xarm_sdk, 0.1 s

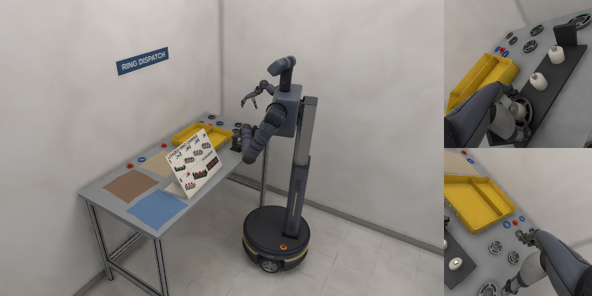R 358 -437 232, 0 0 -100, 100 0 0, 96, tips 15 -12 123, 21 106 124, 4 106 125, -13 107 122, -28 104 102. L 370 -159 26, 0 0 -100, -77 64 -1, 63, tips 14 -7 125, 23 -84 126, 6 -86 125, -10 -43 56, -22 -42 51. Base. Camera -129 1869 1246, 26 -82 -51, -95 -30 0
right.set_servo_cartesian([358.3, -437.2, 232.2, 180.0, 0.0, 90.0])
right.set_gripper_position(850)
right.move_thumb(14.9, -12.0, 123.1)
right.move_index(21.1, 105.6, 124.2)
right.move_middle(3.9, 106.3, 125.3)
right.move_ring(-12.6, 106.7, 121.6)
right.move_little(-28.2, 104.3, 102.2)
left.set_servo_cartesian([369.5, -158.9, 26.5, -179.6, 0.0, -129.8])
left.set_gripper_position(562)
left.move_thumb(14.2, -6.6, 124.6)
left.move_index(23.2, -84.5, 125.5)
left.move_middle(6.1, -85.5, 125.3)
left.move_ring(-10.2, -42.8, 55.7)
left.move_little(-21.8, -41.8, 50.7)
base.move(0.0, 0.0, 0.0)

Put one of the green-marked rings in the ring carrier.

right.set_servo_cartesian([359.0, -437.8, 231.5, 180.0, 0.0, 90.0])
left.set_servo_cartesian([369.6, -159.1, 26.4, -179.7, 0.0, -129.8])
left.set_gripper_position(433)
left.move_thumb(15.4, -24.9, 123.7)
left.move_index(22.3, -76.6, 125.3)
left.move_middle(6.4, -76.3, 124.2)
left.move_ring(-10.4, -43.0, 55.3)
left.move_little(-21.4, -41.8, 50.8)
